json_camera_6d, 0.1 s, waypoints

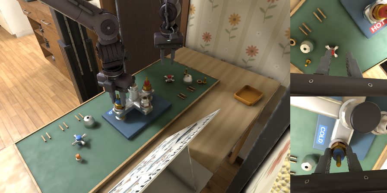R -98 18 693, 4 75 66, 91 24 -33, 29. L 95 -152 803, 3 75 66, -100 3 2, 28. Base. Camera 580, -4 -75 -66
{"right": {"position": [-0.098, 0.018, 0.693], "rotation": [0.406, -0.617, 0.675, 0.913, 0.243, -0.327], "gripper": 0.029}, "left": {"position": [0.095, -0.152, 0.803], "rotation": [-0.001, 0.661, -0.751, -0.999, 0.025, 0.023], "gripper": 0.028}, "base": [0.000, 0.000, 0.000]}

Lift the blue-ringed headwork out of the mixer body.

{"right": {"position": [-0.099, 0.019, 0.693], "rotation": [0.266, -0.646, 0.715, 0.963, 0.150, -0.223], "gripper": 0.041}, "left": {"position": [0.096, -0.151, 0.802], "rotation": [-0.016, 0.662, -0.749, -0.999, 0.015, 0.034], "gripper": 0.028}, "base": [0.000, -0.001, -0.001]}
